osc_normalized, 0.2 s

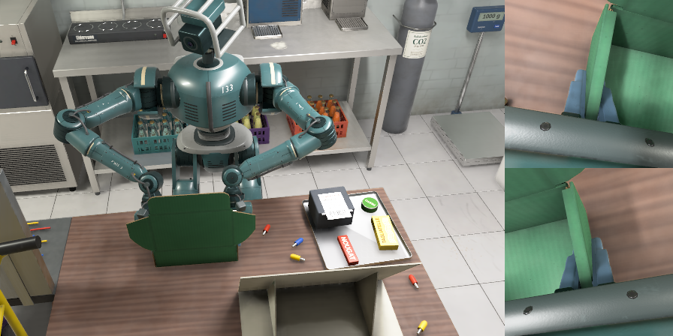R 533 -172 24, 52 2 -85, 3 -100 0, 9. L 518 68 23, 51 1 -86, 2 -100 0, 9. Base. Camera 1486 67 1132, -77 4 -64, 6 100 0

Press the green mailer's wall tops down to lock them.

[0.000, 0.000, 0.000, 0.000, 0.000, 0.000, 1.00, 0.000, 0.000, 0.000, 0.000, 0.000, 0.000, 1.00, 0.000, 0.000, 0.000]
